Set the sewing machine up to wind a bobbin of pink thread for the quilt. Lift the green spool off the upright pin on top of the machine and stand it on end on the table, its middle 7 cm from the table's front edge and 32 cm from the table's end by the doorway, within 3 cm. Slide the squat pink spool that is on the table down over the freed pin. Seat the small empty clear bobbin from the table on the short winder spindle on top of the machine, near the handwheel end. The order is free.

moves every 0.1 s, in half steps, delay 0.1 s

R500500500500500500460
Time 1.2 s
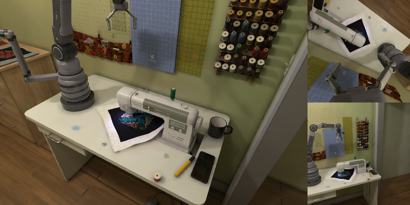C536 R471548442501600499404501471092

R512512497498494499460
R532528494497484498460
R554546491495474496460
R570560487495466496464
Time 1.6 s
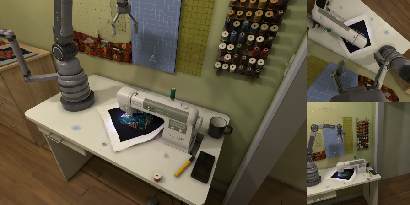C536 R477553441502600498408501462069

R579568484495462494500
R580570483493462492500
R582570484493462492500
R581568486493462492500
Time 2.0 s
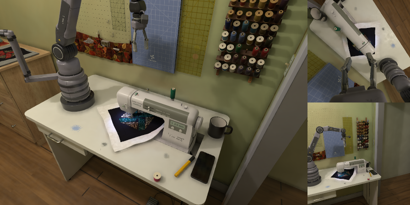C536 R494567437507600495422502438042

R581570486493462492500
R582570484492462494500
R579568484494462495500
R579570484495460494500
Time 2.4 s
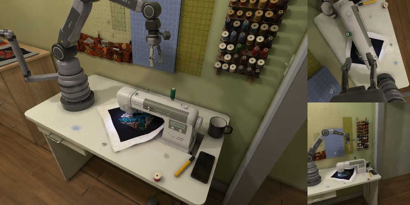C536 R513584434514599493445502417042

R576572485495462494500
R571574486495468494500
R553568490496478495500
R529558494497490498500
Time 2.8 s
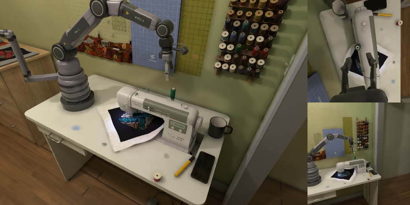C536 R525597431519598493462500407042

R510538497
hold
hold
R500498500
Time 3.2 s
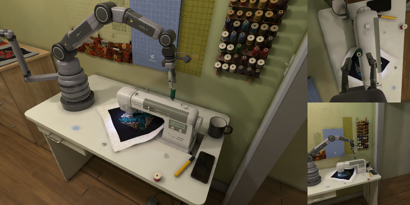C536 R526602431519598492463500407042

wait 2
R503510500
R505518496
R505524496
R502524497
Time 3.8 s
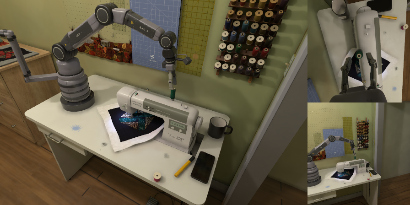C536 R527605430519598492463500407042

R500526500
R500524500
R500522500
R501520498
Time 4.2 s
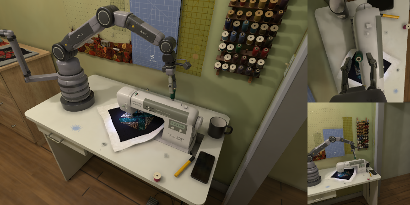C536 R527610430519598492463500407042

R501514498
R500506500
hold
R500500500500498500460
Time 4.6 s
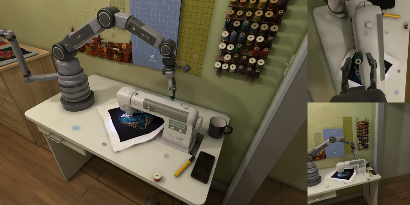C536 R527611430519598492463500407042

R500500500500498500460
R500500500500500500460
R500500500500502500462
hold
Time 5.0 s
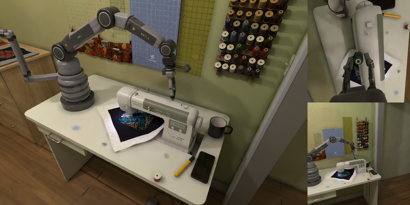C536 R527611430519598492463500407022

hold
hold
hold
hold
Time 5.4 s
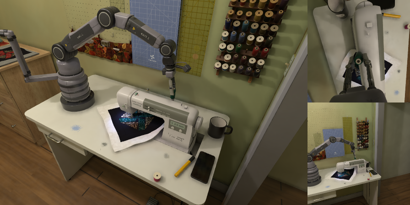C536 R527611430519598492463500407022

hold
R500474500
R500446500
R498428499
R494428491
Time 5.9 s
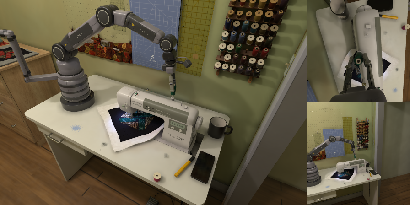C536 R527602430519598492463500407022

R477446468500504500500
R456472442500510500500
R445508426500514500500
R444540425500516500500
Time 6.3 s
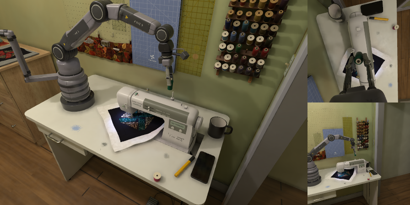C536 R520596420519598491458500409022

R447566430500516500500
R454578441500516500500
R456586445500514500500
R456586445500514500500
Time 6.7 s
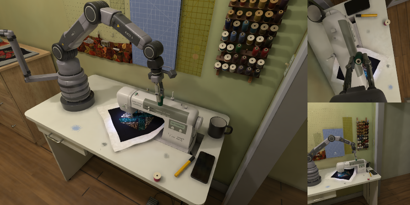C536 R510611407518598489448500415022

R458588443500514500500
R459586444500516500500
R458586446500516500500
R456586445500514500500
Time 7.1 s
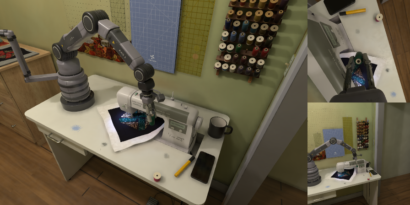C536 R500632393516598488438500422022

R456586445500514500500
R458584446499514502500
R463582450497514500500
R468576459498512499500
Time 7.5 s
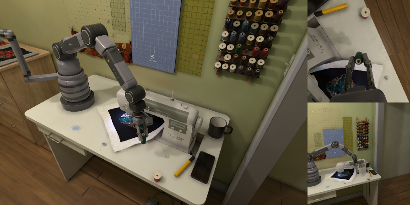C536 R492648384515598486431500428022

R482562477
R493550490500502500500
R498528499
hold
